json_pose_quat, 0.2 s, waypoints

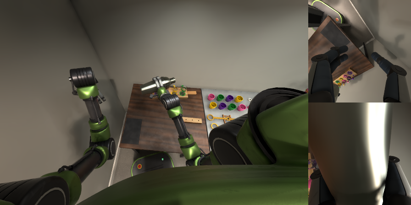R 590 -159 290, 99 11 0, 0 0 100, 35, tips 0 -36 143, 12 16 143, -12 17 143. L 536 203 321, 0 0 -100, 90 43 0, 56, tips 0 37 146, 12 -35 146, -12 -35 146. Base. Head -15 60. Camera 98 -13 885, 48 -14 -87, -27 -96 0
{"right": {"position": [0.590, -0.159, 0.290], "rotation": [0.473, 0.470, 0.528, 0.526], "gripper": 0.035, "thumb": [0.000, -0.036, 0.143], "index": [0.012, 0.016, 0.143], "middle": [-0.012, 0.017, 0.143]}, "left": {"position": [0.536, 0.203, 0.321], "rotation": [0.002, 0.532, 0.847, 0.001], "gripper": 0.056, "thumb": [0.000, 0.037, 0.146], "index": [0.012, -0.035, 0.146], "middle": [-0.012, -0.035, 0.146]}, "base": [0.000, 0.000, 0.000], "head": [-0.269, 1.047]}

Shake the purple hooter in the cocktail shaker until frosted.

{"right": {"position": [0.589, -0.294, 0.291], "rotation": [0.532, 0.531, 0.466, 0.466], "gripper": 0.020, "thumb": [0.000, 0.000, 0.132], "index": [0.012, -0.009, 0.132], "middle": [-0.012, -0.011, 0.130]}, "left": {"position": [0.536, 0.200, 0.322], "thumb": [0.000, 0.037, 0.145], "index": [0.012, -0.036, 0.146], "middle": [-0.012, -0.036, 0.146]}}
